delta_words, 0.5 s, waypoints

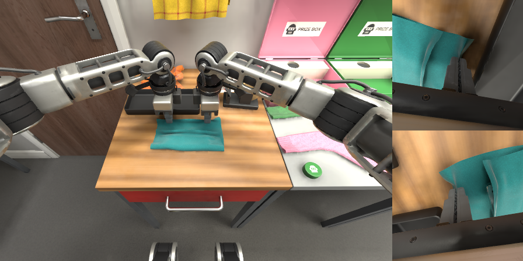R 37 424 381, 0 100 0, 0 0 -100, 2. L -88 423 381, 0 100 0, -1 0 100, 2. Base. Head 0 52. Camera 1248, 0 79 62, 100 0 0

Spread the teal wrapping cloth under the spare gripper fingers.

R up 18 near 11 tipaway 0 close 1 L left 1 up 18 near 11 tipaway 0 close 2
